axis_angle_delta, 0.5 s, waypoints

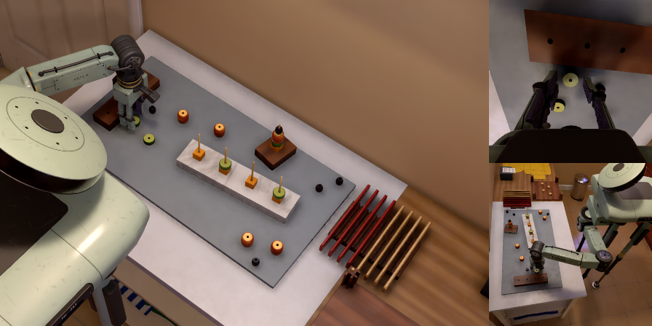R 589 235 48, 0 0 -100, 99 11 0, 44. Base. Camera -278 -679 1649, 48 30 -82, 60 -80 6

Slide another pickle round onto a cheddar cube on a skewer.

position: 0.0 -0.1 -1.6; rotation: -0.09 -0.23 -0.97 0.1
base: 0.0 0.0 0.0
